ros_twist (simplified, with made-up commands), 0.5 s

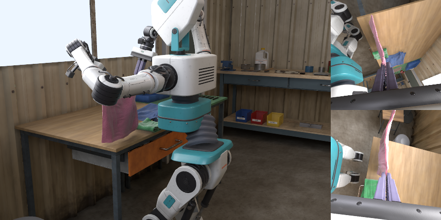R 324 8 1087, 20 26 -94, 98 0 21, 3. L 324 249 1093, 14 -74 -66, 98 0 21, 3. Base. Camera -670 1351 1303, 51 -83 -22, -85 -52 0

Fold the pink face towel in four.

right_twist: {linear: {x: 0.000, y: 0.000, z: 0.000}, angular: {x: 0.00, y: 0.00, z: 0.00}}
right_gripper: {position: 0.005}
left_twist: {linear: {x: 0.000, y: 0.000, z: 0.000}, angular: {x: 0.00, y: 0.00, z: 0.00}}
left_gripper: {position: 0.005}
cmd_vel: {linear: {x: 0.000, y: 0.000}, angular: {z: 0.000}}
